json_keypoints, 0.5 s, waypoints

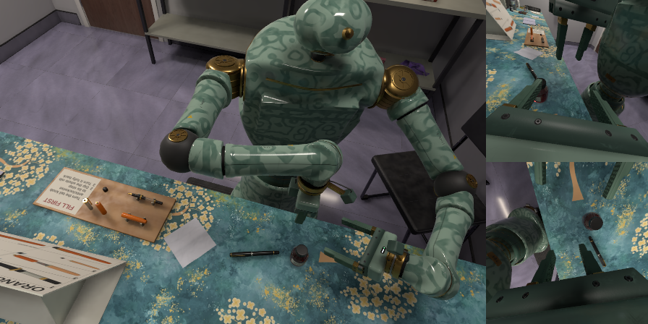R 443 -9 897, 1 -1 -100, 98 -19 1, 46. L 501 85 876, -54 -78 -32, -82 57 -1, 92. Base. Camera 813 -162 1563, -62 0 -79, -4 100 3
{"right": {"points": [442.5, -8.0, 1016.9, 411.1, -2.8, 896.6, 475.6, -15.4, 897.2]}, "left": {"points": [565.8, 178.8, 913.6, 455.3, 116.8, 875.2, 547.6, 53.1, 876.0]}, "base": [0.0, 0.0, 0.000]}

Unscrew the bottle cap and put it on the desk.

{"right": {"points": [516.5, 0.1, 1006.2, 488.1, 14.5, 885.9, 547.0, -14.8, 886.5]}, "left": {"points": [620.9, 148.2, 871.3, 519.3, 80.0, 833.1, 593.4, 28.9, 833.6]}, "base": [0.1, -0.2, 0.000]}
